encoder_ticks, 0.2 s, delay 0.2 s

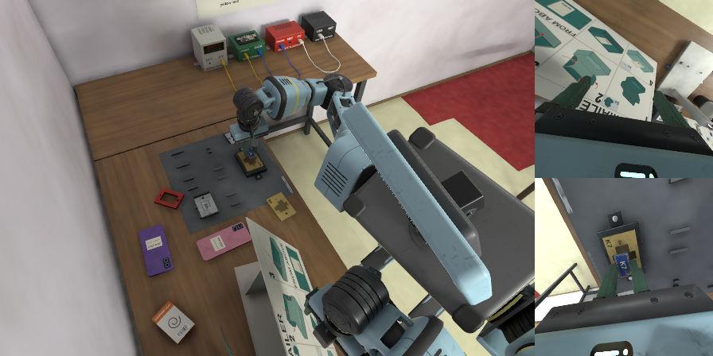R joints -43 51 90 124 -91 103 -84, 199 -589 63, -2 -1 -100, 98 -20 -1, 23. L joints 154 16 -83 96 -61 101 -96, 431 23 268, 0 0 -100, 0 100 0, 110. Torso joints 271. Base. Camera 639 82 984, -37 -47 -80, -81 59 2
1557,2632,3078,3455,1009,3217,1093,23,3799,2235,1098,3138,1356,3193,953,110,271,0,0,2048

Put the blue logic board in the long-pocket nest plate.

1559,2630,3070,3458,1002,3210,1090,17,3797,2235,1097,3139,1355,3192,953,110,272,0,0,2048
